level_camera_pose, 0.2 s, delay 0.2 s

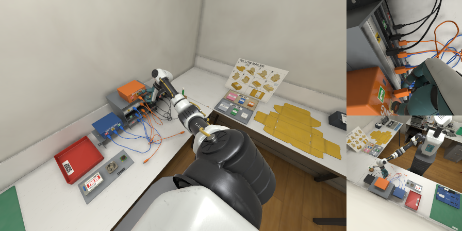R -218 504 621, -98 19 -1, 19 96 -20, 14, tips 17 25 125, 15 66 126, 7 43 74, -10 41 65, -22 40 59. Base. Head -50 48. Camera 748, 0 75 67, 100 0 0
R445626405402519499519596480014t500500500i500500500m500500500r500500500l500500500 B500500500 E500500

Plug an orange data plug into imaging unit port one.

R445627403400501499501600499012t498502499i500499500 E501500
